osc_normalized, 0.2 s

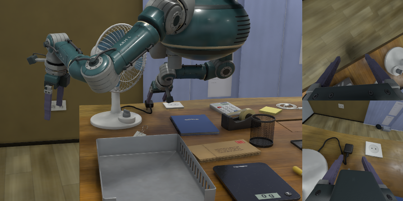R 333 -236 65, 55 -49 -68, -64 -77 3, 60. L 361 309 153, 29 -10 -95, 38 -90 22, 80. Camera -580 1114 519, 55 -79 -27, -82 -57 0

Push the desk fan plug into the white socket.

[0.093, 0.034, -0.029, -0.061, -0.096, -0.097, -0.50, 0.000, 0.000, 0.000, 0.000, 0.000, 0.000, -1.00]
